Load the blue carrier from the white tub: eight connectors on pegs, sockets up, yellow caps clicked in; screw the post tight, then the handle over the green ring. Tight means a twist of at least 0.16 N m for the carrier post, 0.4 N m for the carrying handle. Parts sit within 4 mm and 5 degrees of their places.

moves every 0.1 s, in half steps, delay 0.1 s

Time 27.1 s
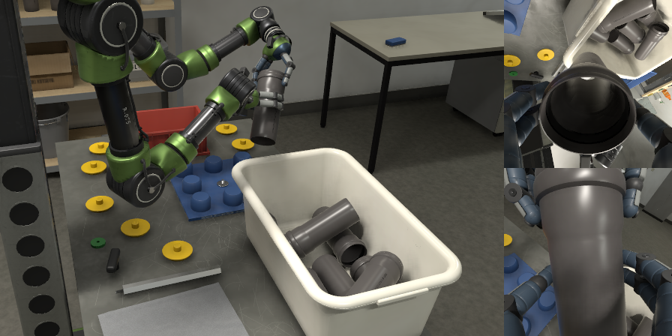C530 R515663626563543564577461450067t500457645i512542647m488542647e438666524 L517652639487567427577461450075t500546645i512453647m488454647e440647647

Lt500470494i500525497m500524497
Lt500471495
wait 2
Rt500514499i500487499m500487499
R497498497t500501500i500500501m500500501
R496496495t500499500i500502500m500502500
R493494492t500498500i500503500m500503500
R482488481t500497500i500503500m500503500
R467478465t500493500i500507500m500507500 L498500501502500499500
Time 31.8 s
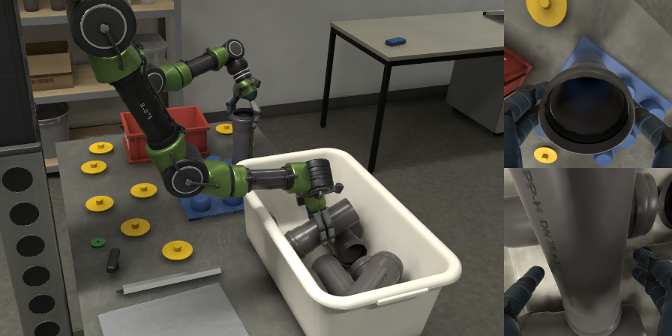C530 R553732574525597508529500404100t500441645i512558646m488558647e464660526 L498709698498600500577501437075t500546645i512453647m488454647e422656649

R497500499
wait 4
L500498500
hold
hold
hold
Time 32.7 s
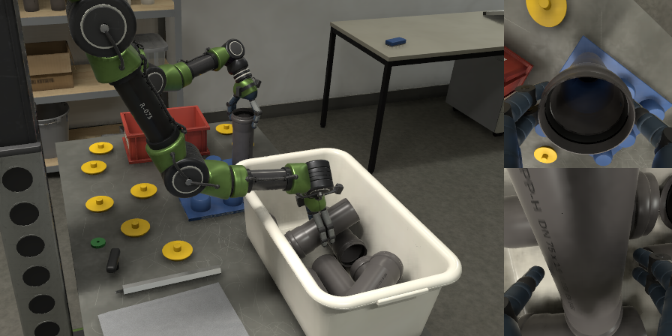C530 R553732574525597508529500404100t500441645i512558646m488558647e464659526 L498709698498600500577501437075t500546645i512453647m488454647e423655649

Rt500504500i500495500m500496500 Lt500478497i500519498m500518498
Rt500512500i500487500m500488500 L497496499t500492500i500507500m500506500
Rt500512500m500488500 Lt500501500i500499500m500499500
Rt500512500i500487500m500488500 L497492499t500502500i500498500m500498500
Rt500512500i500488500m500488500 L497480499t500503500i500497500m500497500
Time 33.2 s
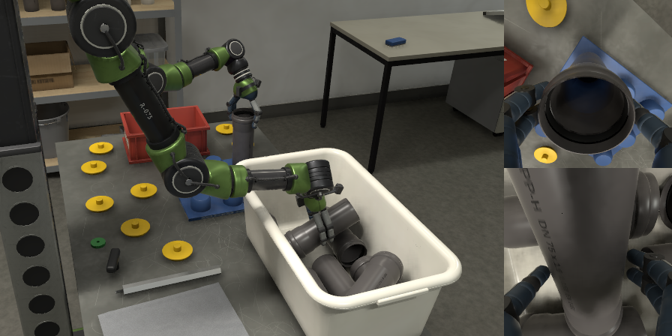C530 R553732574525597508529500404082t500450646i512548646m488549647e464659526 L498709698498600500577501437077t500547645i512452647m488453647e423655649

Rt500512500i500488500m500488500 L499464498t500504500i500496500m500496500
Rt500501500i500499500m500499500 L499444498t500513500i500488500m500488500
Rt500511499i500492500m500493500 L499432498t500514500
Rt500522496i500484498m500485498 L497432497t500509500i500494500m500493500
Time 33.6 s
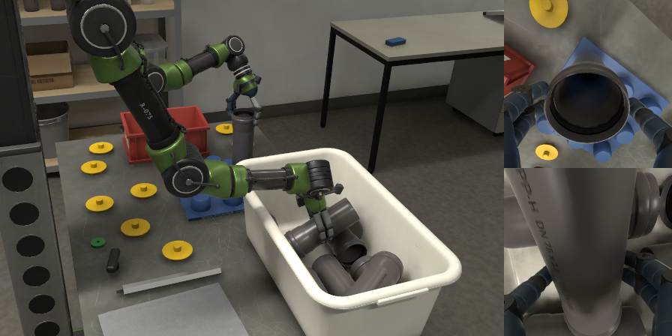C530 R553732574525597508529500404070t500455646i512542647m488543647e464659526 L498705698499600500577501437089t500553645i512447647m488448647e423655649

R499496498t500530494i500477497m500478497 L497440499t500502500
R499478498 L497458499
R499458498t500529494i500475496m500476496 L499476498
R497442499 Lt500499500
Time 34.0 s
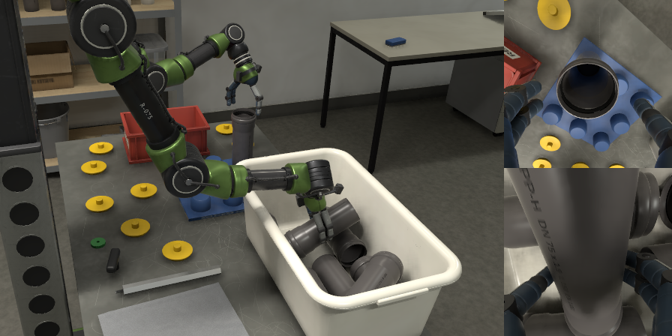C530 R553731574525597508529500404067t500458645i512542647m488543647e464660526 L498695698499600500577501437104t500561645i512440647m488441647e424655650

R497440499
R497456499
R497474499
hold
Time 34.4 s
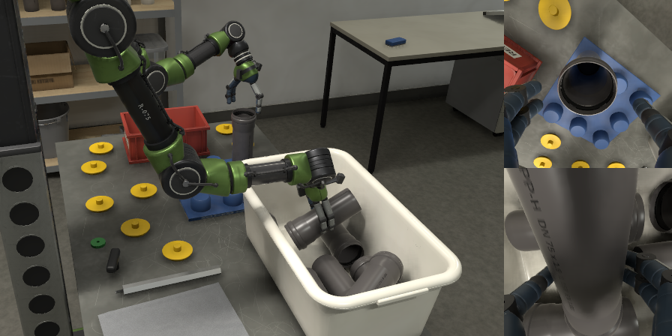C530 R553723574525597508529500404067t500458645i512542647m488543647e463660526 L498694698498600500577501437103t500560645i512440647m488441647e424654650

hold
hold
hold
hold
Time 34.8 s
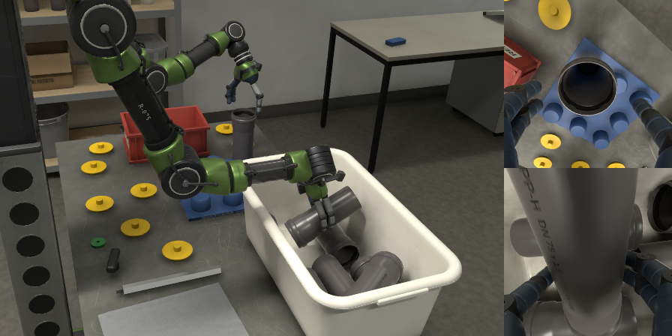C530 R553722574525597508529500404067t500458645i512542647m488543647e463660526 L498694698498600500577501437103t500560645i512440647m488441647e424654650

R491484505505502507500 L504486483501500491500t500502500i500499500m500498500
R485466512508506514500 L513474467500500483500
R474442523514510525500 L522460445499500468500
R468424529519514531500 L526454428498500460500i500499500
